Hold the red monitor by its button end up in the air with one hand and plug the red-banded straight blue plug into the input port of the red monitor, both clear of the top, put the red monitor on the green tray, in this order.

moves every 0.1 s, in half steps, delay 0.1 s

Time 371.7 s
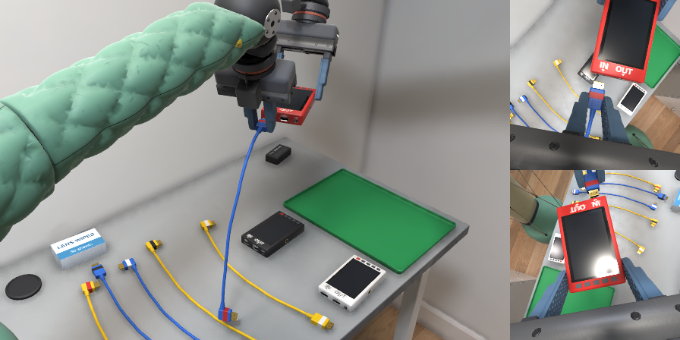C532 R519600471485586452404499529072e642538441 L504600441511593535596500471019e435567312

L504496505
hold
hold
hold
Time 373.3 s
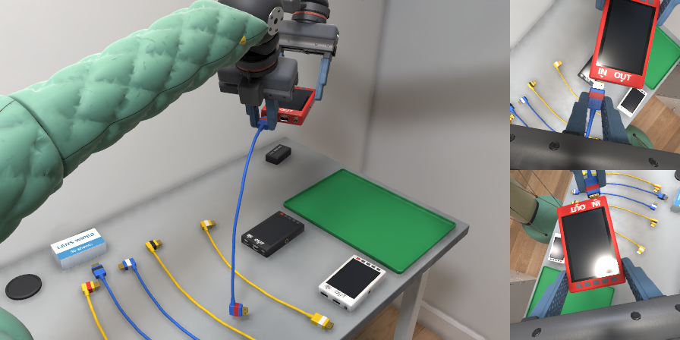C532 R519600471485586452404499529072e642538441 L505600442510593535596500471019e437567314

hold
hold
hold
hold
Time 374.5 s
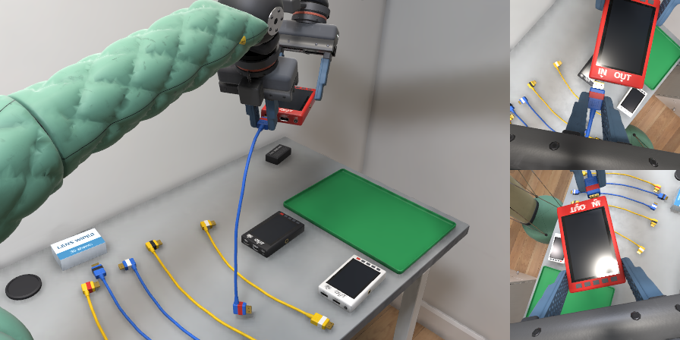C532 R519600471485586452404499529072e642538441 L505600442510593535596500471019e437567314

hold
hold
L501496498
hold
L502496501502500501500
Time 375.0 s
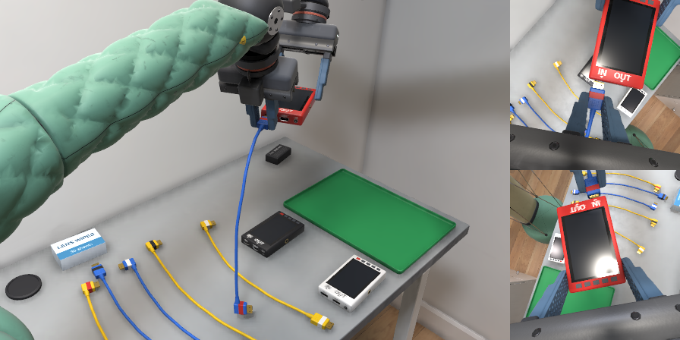C532 R519600471485586452404499529072e642538441 L505600443510593535596500471019e437567314

L501496503
L502496504
L504496505503500499500
L505496508504500498500
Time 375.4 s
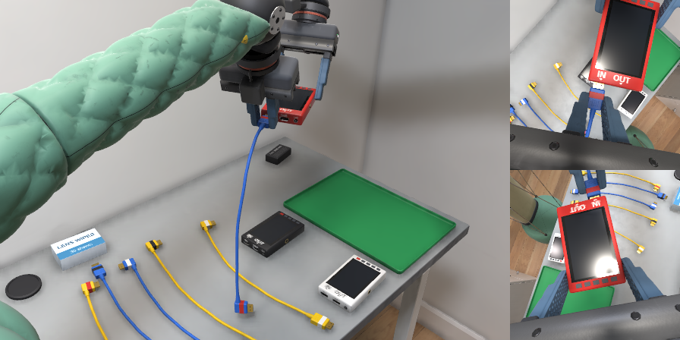C532 R519600471485586452404499529072e642538441 L505600444510593536596501471019e437567315

L505496510504502498500
L506496513
L507498514
L507498514506500499500
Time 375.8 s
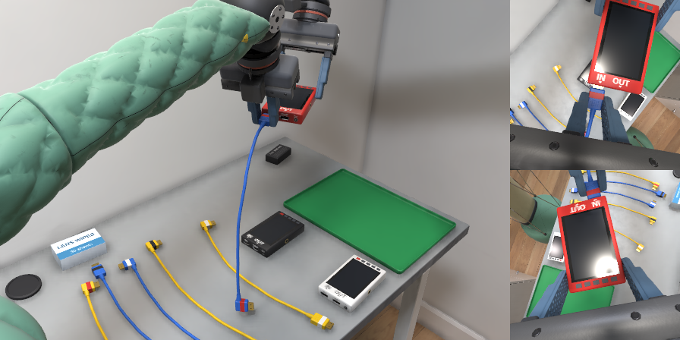C532 R519600472485587453405499530072e642538441 L506600446511593536595501470019e438567316

L507498512508500498500
hold
L504496505504500498500
L503496499501500498500
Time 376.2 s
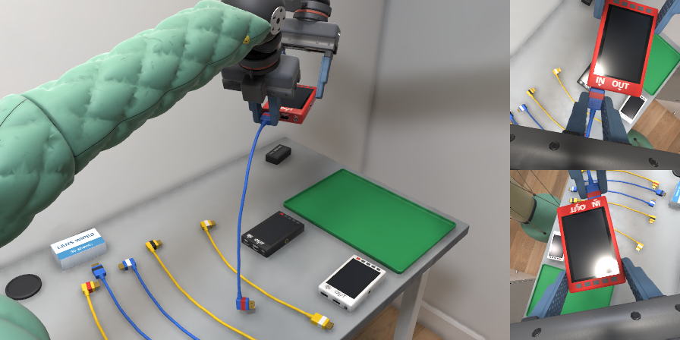C532 R519600472485587453405499530072e642537441 L506600447511592537595501470019e439568317

L501496491500498500500
L502496487497496501500
L499494487497498501500
L499496490
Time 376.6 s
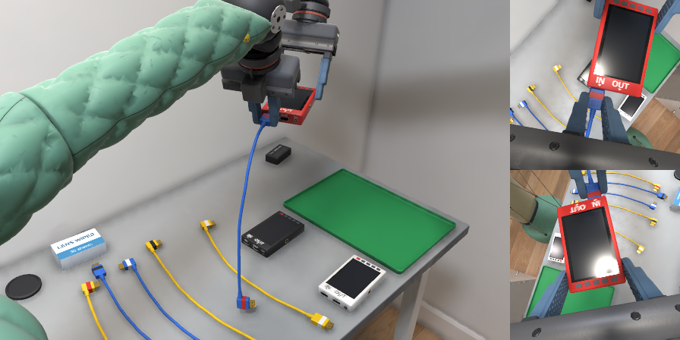C532 R519600471485586452404499529072e642538441 L506600445510593536596501471019e438567316

hold
hold
L499496494499500502500
hold
hold
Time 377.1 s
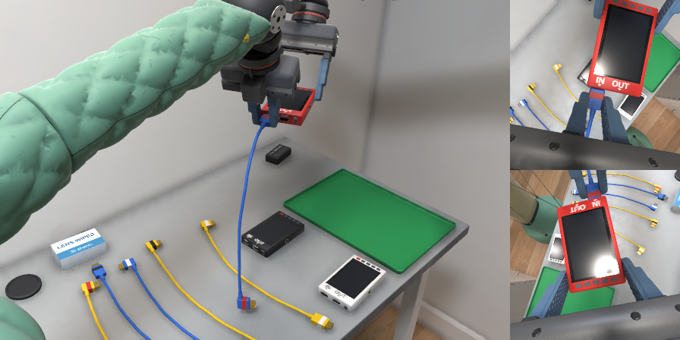C532 R519600471485586452404499529072e641538441 L506600445510593536596501471019e438567316

L501496496500500500531
L501496498
hold
R504494498 L501494498
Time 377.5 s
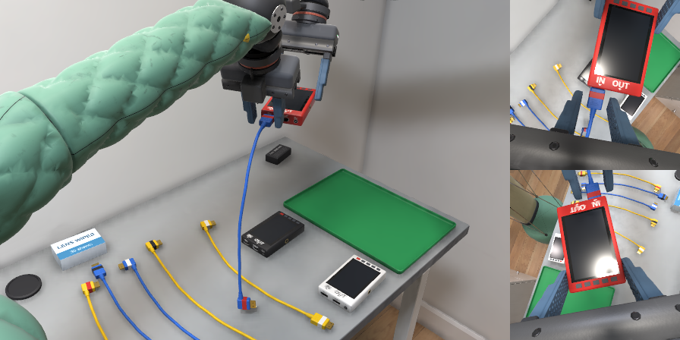C532 R519600471485586452404499529072e642538441 L506600445510593536596501471046e438567316

R521496504500502500500 L501480496
R543498514500506500500 L499464490
R571504523497512501500e542516501 L496446476
R590510530497514501500e558522499 L491440463
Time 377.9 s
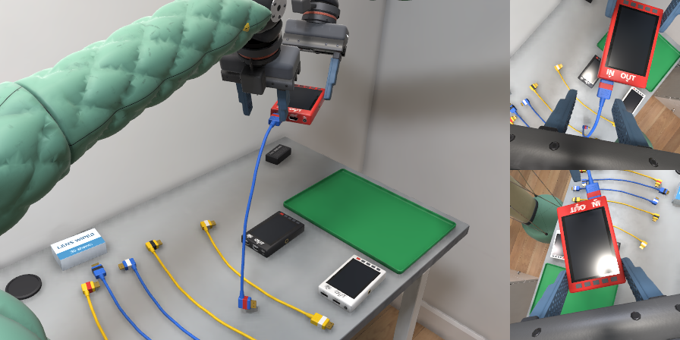C532 R525601473484587453405499532072e646539441 L505595444510593536596501471050e439565316

R596520532500514500500e562534500 L486446448
R593532532500514500500 L482460440
R587546531498516499500 L482478450
R580554531498516499500 L487488465
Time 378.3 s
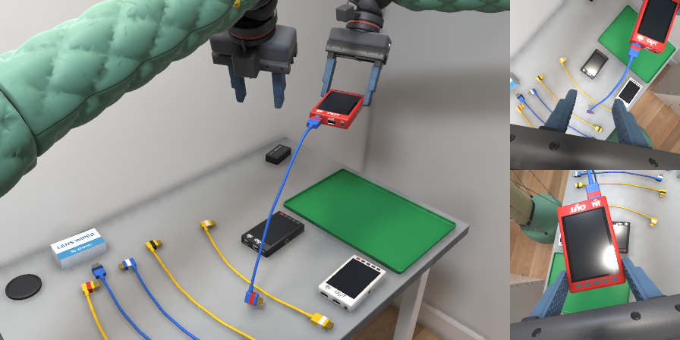C532 R545607481478586454409499542072e663544439 L502585434510593536596501471050e434560308

R575566528500514500500 L496494481
R568572523500514500500
R562580522500516500500
R555586519500516500500
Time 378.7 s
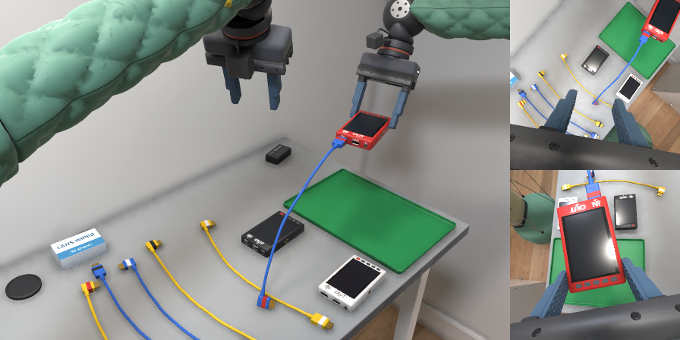C532 R561623487473586457415500552072e677554438 L501585431510593536596501471050e432560305

R544592512500516500500
R534594510500514500500
R528598509500514500500 L498498496
R523598508500516500500
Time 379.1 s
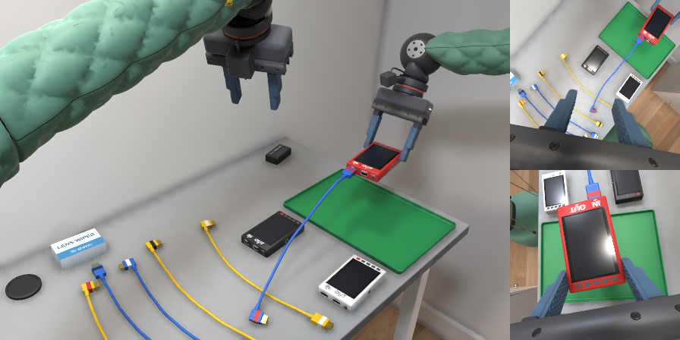C532 R569644491469586460421500562072e685564437 L501585430510593536596501471050e432560305

R517588504500514500500
R509572501500512500500
R504552498500508500500
R502534497500506500500
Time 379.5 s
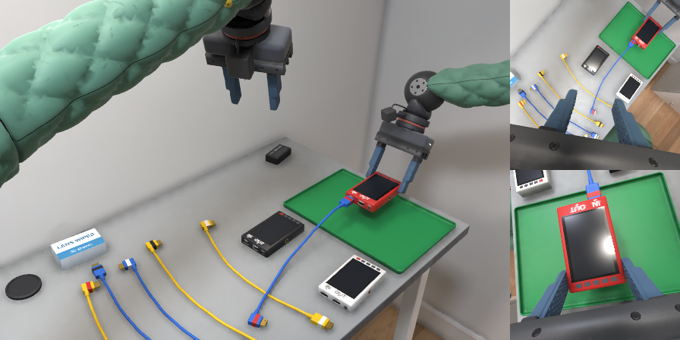C532 R572663492465586463428500569072e686570438 L501585431510593536596501471050e432560305

R501514498 L501496496
hold
hold
R501494496
hold
